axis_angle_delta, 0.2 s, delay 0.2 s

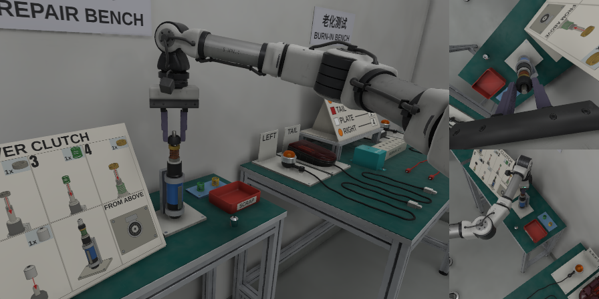R 849 159 983, 1 0 -100, 21 98 1, 30. Camera 155 354 1204, 85 -41 -33, -42 -91 4

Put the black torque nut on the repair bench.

position: 0.0 -0.1 0.3; rotation: -0.02 -0.01 1.00 41.1; gripper: 0.1
